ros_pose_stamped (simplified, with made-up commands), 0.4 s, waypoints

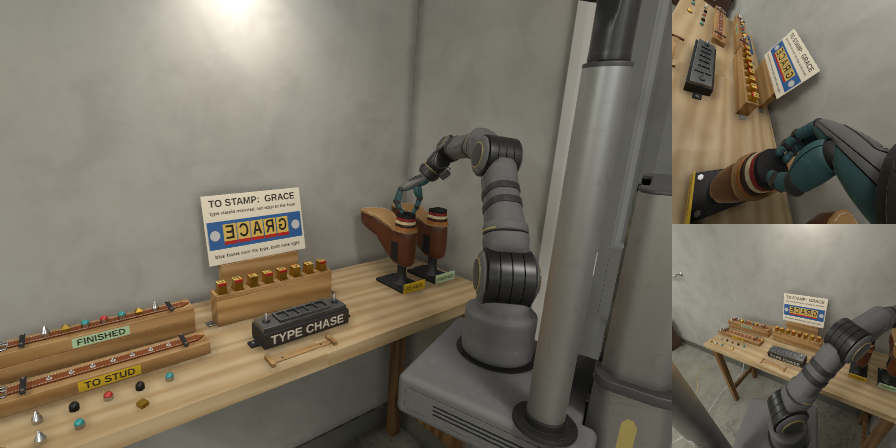R 436 -323 248, 2 -1 -100, 91 42 1, 21, tips 12 23 104, 18 56 105, 4 57 105. Base. Camera -126 769 527, 59 -77 -26, -79 -61 2
pose: {position: {x: 0.4360, y: -0.3235, z: 0.2483}, orientation: {x: 0.538, y: 0.843, z: 0.000, w: 0.009}}
gripper: {position: 0.0212}
thumb: {thumb_x: 0.0122, thumb_y: 0.0229, thumb_z: 0.1036}
index: {index_x: 0.0177, index_y: 0.0565, index_z: 0.1047}
middle: {middle_x: 0.0037, middle_y: 0.0570, middle_z: 0.1047}
base: {forward: 0.0000, left: 0.0000, turn_left: 0.000}

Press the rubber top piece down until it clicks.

pose: {position: {x: 0.4339, y: -0.3221, z: 0.2630}, orientation: {x: 0.537, y: 0.844, z: 0.002, w: 0.003}}
gripper: {position: 0.0223}
thumb: {thumb_x: 0.0123, thumb_y: 0.0199, thumb_z: 0.1046}
index: {index_x: 0.0177, index_y: 0.0594, index_z: 0.1058}
middle: {middle_x: 0.0037, middle_y: 0.0610, middle_z: 0.1058}
base: {forward: 0.0000, left: -0.0002, turn_left: 0.000}
